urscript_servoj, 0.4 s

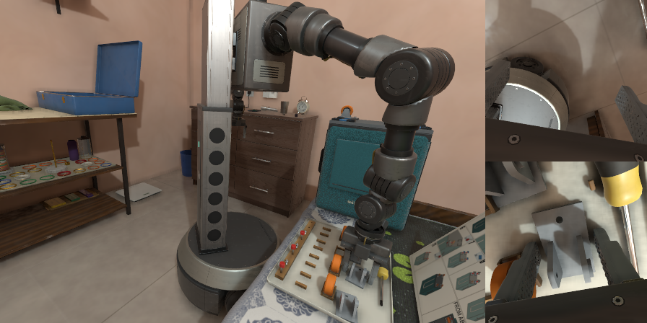R joints 41 66 -123 82 -10 -10 -109, 211 -564 498, 1 0 -100, 56 -83 1, 56. L joints 58 97 -125 123 -26 -26 11, 131 525 674, 0 -1 -100, 100 4 0, 110. Torso joints 673. Base. Camera -270 -944 959, 29 91 -29, 96 -28 6
servoj([0.7219, 1.1515, -2.1531, 1.4316, -0.1700, -0.1798, -1.9061]) # right
rq_move(125) # right
servoj([1.0041, 1.6845, -2.1774, 2.1414, -0.4522, -0.4559, 0.1869]) # left
rq_move(0) # left
set_torso([0.673])
set_base([0.000, 0.000, 0.0000])

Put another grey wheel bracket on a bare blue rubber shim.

servoj([0.7281, 1.1590, -2.1528, 1.4417, -0.1755, -0.1823, -1.9088]) # right
rq_move(172) # right
set_base([0.000, 0.000, -0.0001])
